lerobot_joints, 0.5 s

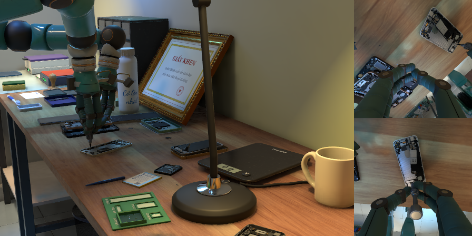R joints 127 51 -104 102 102 -66 154, 496 -83 69, 0 0 -100, 15 -99 0, 4, tips 0 -11 145, 12 10 146, -12 11 146. L joints 102 33 -65 59 -84 96 -90, 564 47 53, -28 -13 -95, -70 -65 29, 0, tips 0 5 145, 12 -3 147, -12 -5 146. Torso joints 383. Base. Camera 172 -1256 391, 43 87 -25, 90 -45 -2
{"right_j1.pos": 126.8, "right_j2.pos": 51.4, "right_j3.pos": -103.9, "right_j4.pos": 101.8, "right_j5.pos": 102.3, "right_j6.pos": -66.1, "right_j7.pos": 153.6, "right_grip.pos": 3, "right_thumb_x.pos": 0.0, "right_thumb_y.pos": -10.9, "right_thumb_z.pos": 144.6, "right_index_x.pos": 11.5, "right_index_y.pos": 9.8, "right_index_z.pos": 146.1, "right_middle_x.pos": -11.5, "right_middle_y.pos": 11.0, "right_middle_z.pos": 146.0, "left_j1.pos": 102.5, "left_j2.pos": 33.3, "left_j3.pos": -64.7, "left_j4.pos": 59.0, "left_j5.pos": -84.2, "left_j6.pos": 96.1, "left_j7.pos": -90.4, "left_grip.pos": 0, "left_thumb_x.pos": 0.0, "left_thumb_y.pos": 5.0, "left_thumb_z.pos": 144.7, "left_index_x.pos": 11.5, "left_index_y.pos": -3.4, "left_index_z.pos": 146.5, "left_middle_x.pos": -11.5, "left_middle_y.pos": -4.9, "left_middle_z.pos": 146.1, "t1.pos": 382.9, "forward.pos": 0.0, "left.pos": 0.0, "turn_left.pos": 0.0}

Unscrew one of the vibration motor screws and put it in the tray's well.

{"right_j1.pos": 126.3, "right_j2.pos": 51.1, "right_j3.pos": -104.0, "right_j4.pos": 101.7, "right_j5.pos": 101.8, "right_j6.pos": -65.8, "right_j7.pos": 153.7, "right_grip.pos": 0, "right_thumb_x.pos": 0.0, "right_thumb_y.pos": 9.8, "right_thumb_z.pos": 133.8, "right_index_x.pos": 11.5, "right_index_y.pos": -6.0, "right_index_z.pos": 138.3, "right_middle_x.pos": -11.5, "right_middle_y.pos": -5.3, "right_middle_z.pos": 138.7, "left_j1.pos": 102.5, "left_j2.pos": 33.3, "left_j3.pos": -64.7, "left_j4.pos": 58.9, "left_j5.pos": -84.2, "left_j6.pos": 96.1, "left_j7.pos": -90.5, "left_grip.pos": 0, "left_thumb_x.pos": 0.0, "left_thumb_y.pos": 2.8, "left_thumb_z.pos": 144.2, "left_index_x.pos": 11.5, "left_index_y.pos": -1.3, "left_index_z.pos": 145.9, "left_middle_x.pos": -11.5, "left_middle_y.pos": -3.8, "left_middle_z.pos": 145.5, "t1.pos": 382.8, "forward.pos": 0.2, "left.pos": 0.0, "turn_left.pos": 0.0}
